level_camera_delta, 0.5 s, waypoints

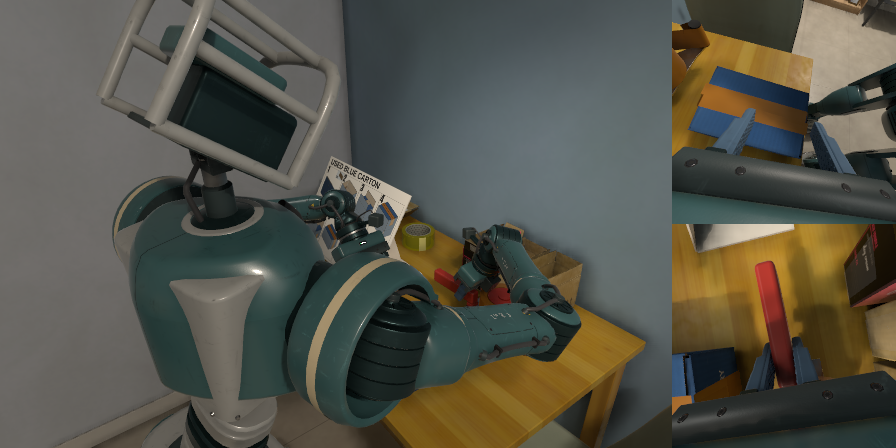R 264 676 882, -23 90 37, 84 -1 54, 22. L 50 563 752, 36 73 -58, -85 0 -53, 71. Base. Camera 756, -3 46 88, 100 7 0

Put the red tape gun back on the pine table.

R498553502499500499478 L500500500 B500500500
